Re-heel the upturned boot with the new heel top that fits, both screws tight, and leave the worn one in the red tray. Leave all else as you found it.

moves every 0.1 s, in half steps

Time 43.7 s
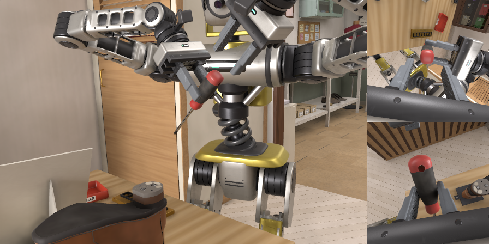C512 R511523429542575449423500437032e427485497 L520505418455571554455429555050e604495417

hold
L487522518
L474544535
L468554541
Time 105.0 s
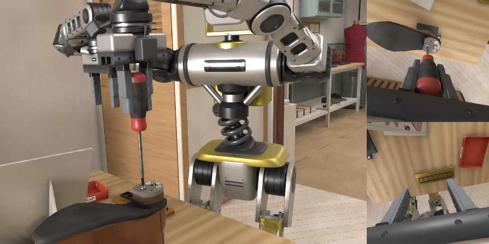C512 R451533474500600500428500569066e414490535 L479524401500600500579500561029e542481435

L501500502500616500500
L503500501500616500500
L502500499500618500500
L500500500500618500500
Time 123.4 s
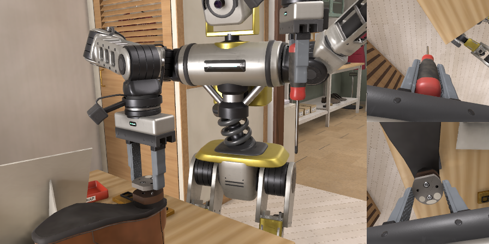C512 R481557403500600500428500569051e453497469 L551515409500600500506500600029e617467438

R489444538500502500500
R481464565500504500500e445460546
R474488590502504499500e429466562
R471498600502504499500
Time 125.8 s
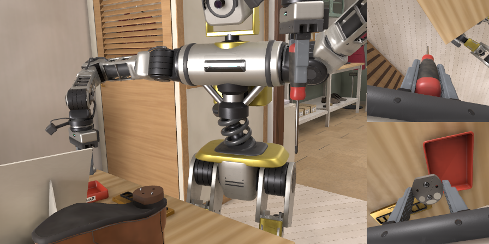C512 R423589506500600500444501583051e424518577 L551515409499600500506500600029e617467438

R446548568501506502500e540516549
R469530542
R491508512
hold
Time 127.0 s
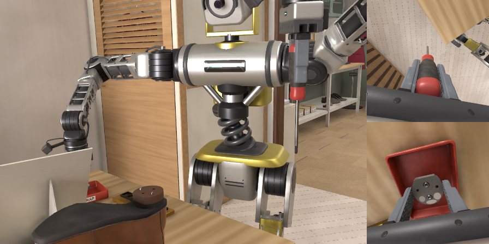C512 R416607515500600500446500584051e424516578 L551515409499600500506500600029e617467438

R500540500e481492474
R500526500e488494482 L500500500
R500514500e492496489
R500508500e496498493
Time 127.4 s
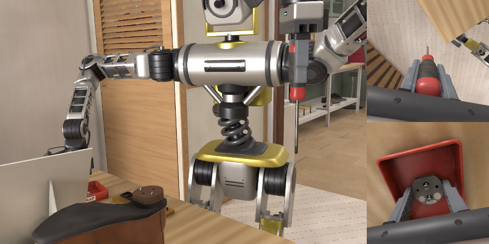C512 R416612515500600500446500584051e421515574 L551515409500600500506500600029e617467438

Re498500496
hold
hold
hold
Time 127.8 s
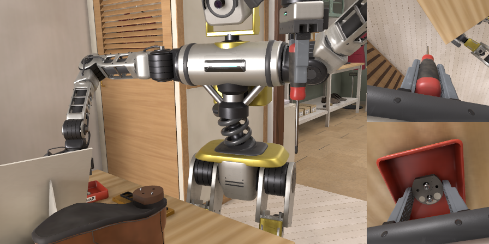C512 R416612515500600500446500584051e421515573 L551515409500600500506500600029e617467438

hold
hold
hold
hold
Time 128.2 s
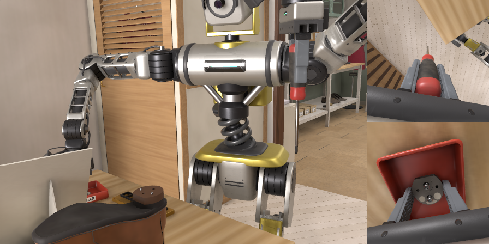C512 R416612515500600500446500584051e421515573 L551515409500600500506500600029e617467438

hold
hold
hold
R500500500500500500513
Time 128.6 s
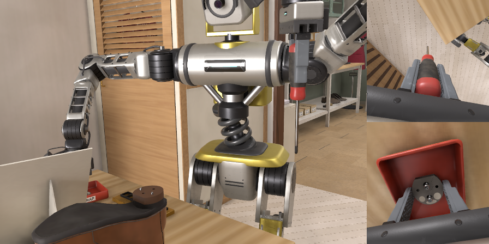C512 R416612515500600500446500584057e421515573 L551515409500600500506500600029e617467438

hold
hold
R497472499500502500500
R493432499500508500500
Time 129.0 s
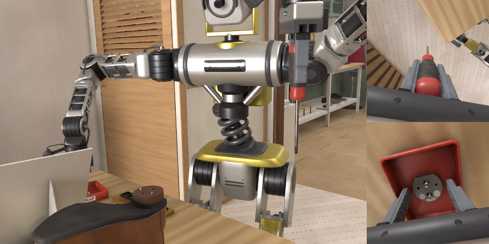C512 R415608515500600500447500585064e422515575 L551515409500600500506500600029e617467438

R475428491501530497500
R451452481503558494500
R430474472503580489500
R421484468501592490500
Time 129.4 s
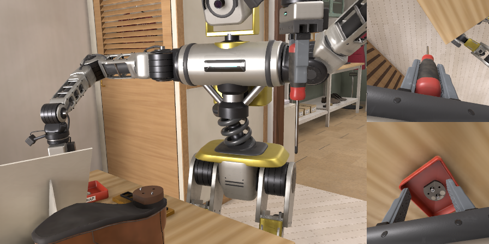C512 R406598511505600501483500599064e422515575 L551515409500600500506500600029e617467438

R418486467500596491500
R417486466497596490500
R416488464495596491500
R414488465493596492500
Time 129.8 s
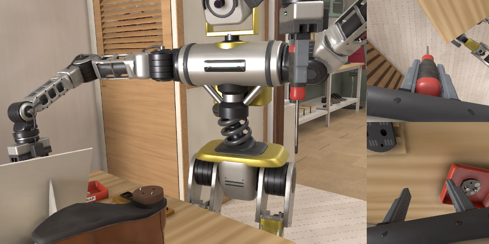C512 R385595502511599492562500579064e416514565 L551515409500600500506500600029e617467438

R414488465493596495500
R412486464491596496500
R412486464491596496500
R410488465490596499500e486496453
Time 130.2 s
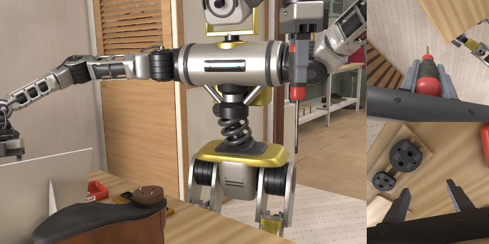C512 R366592494504598479599499516064e413515555 L551515409499600500506500600029e617467438

R409488468489596501500e487494452
R407486469490596503500e488498445
R413490470491592505500
R419496474492584507500
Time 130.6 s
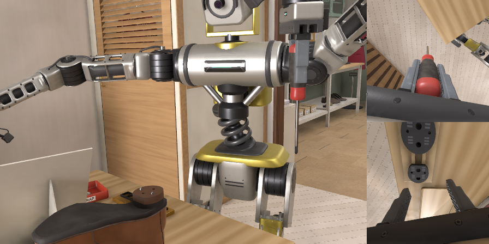C512 R349590488488596475589499455064e411514542 L551515409499600500506500600029e617467438

R443518483497560506500
R471540493499530503500
R490538499499510503500
hold
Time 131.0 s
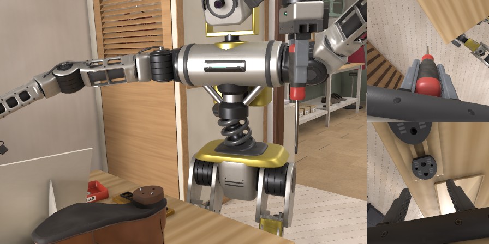C512 R341596486479595478572499431064e411519533 L551515409500600500506500600029e617467438

hold
R498500501
hold
hold
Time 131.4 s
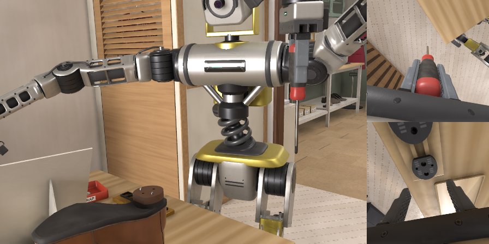C512 R341596486479595478572500431064e411519533 L551515409500600500506500600029e617467438

R501526502
R502550504
R502558504
R501548502500502500500
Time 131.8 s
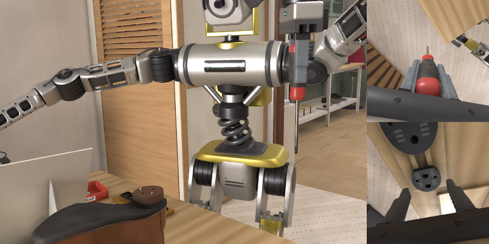C512 R341606486479595478572500431064e411524529 L551515409500600500506500600029e617467438

R500530500
R500512500500500500492
hold
hold
